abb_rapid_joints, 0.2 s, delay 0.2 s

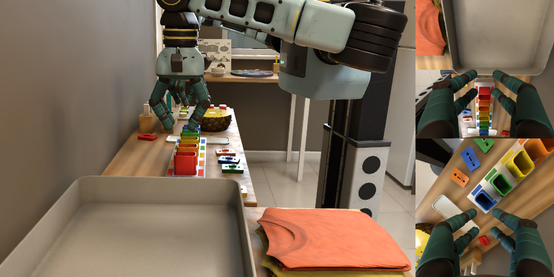R joints 108 21 -101 102 105 -82 43, 416 -17 164, 0 1 -100, 82 58 1, 25, tips 19 -21 131, 19 21 131, -19 18 130, -19 -18 130. L joints 93 69 -80 98 -87 103 20, 467 362 200, 0 0 -100, 99 -16 0, 25, tips 19 21 131, 19 -21 131, -19 -20 131, -19 21 131. Torso joints 704. Base. Camera 523 1014 367, -15 -94 -29, -99 16 1
T_ROB_R: MoveAbsJ [108.0,21.4,-101.2,102.4,105.3,-81.8,43.0], vmax, fine, tool0;
T_ROB_R: g_MoveTo 25.0;
T_ROB_R: Set_thumb [18.6,-20.7,131.0];
T_ROB_R: Set_index [18.6,20.5,131.0];
T_ROB_R: Set_middle [-18.6,18.0,130.1];
T_ROB_R: Set_ring [-18.6,-18.3,130.5];
T_ROB_L: MoveAbsJ [93.3,69.4,-80.2,98.5,-86.9,102.5,20.1], vmax, fine, tool0;
T_ROB_L: g_MoveTo 25.2;
T_ROB_L: Set_thumb [18.6,20.9,130.8];
T_ROB_L: Set_index [18.6,-20.5,131.1];
T_ROB_L: Set_middle [-18.6,-20.4,130.6];
T_ROB_L: Set_ring [-18.6,20.8,131.1];
Set_torso [703.6];
Set_base [0.0,0.0,0.0];

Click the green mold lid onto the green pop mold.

T_ROB_R: MoveAbsJ [108.3,21.4,-100.9,102.2,105.6,-82.2,42.8], vmax, fine, tool0;
T_ROB_R: g_MoveTo 25.5;
T_ROB_R: Set_thumb [18.6,-20.1,130.9];
T_ROB_R: Set_index [18.6,21.4,131.0];
T_ROB_R: Set_middle [-18.6,20.6,130.9];
T_ROB_R: Set_ring [-18.6,-21.2,130.7];
T_ROB_L: g_MoveTo 25.3;
T_ROB_L: Set_thumb [18.6,20.3,130.8];
T_ROB_L: Set_index [18.6,-20.1,131.0];
T_ROB_L: Set_middle [-18.6,-20.1,130.7];
T_ROB_L: Set_ring [-18.6,20.1,130.5];
